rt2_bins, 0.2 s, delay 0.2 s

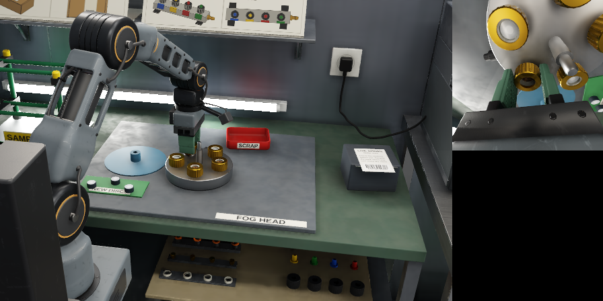R 532 -159 69, 0 -1 -100, -100 10 0, 37. Base. Camera -670 -404 698, 88 11 -47, 14 -99 3

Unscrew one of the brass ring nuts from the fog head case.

0 128 128 128 127 129 216 184 128 128 128
